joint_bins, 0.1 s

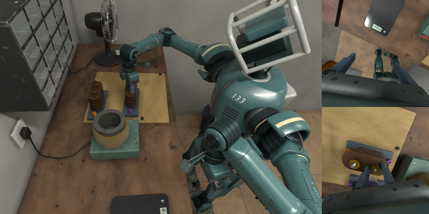R joints 82 66 -74 108 -91 99 -151, 429 -325 1045, 0 0 -100, -21 98 0, 34. L joints 109 63 -76 123 -65 110 -114, 329 248 1178, 0 -1 -100, 0 -100 1, 110. Torso joints 445. Base. Camera 562 462 1747, -25 -64 -72, -95 30 6

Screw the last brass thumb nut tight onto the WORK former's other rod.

128 128 128 128 128 128 128 1 128 128 128 128 128 128 128 255 128 128 128 128
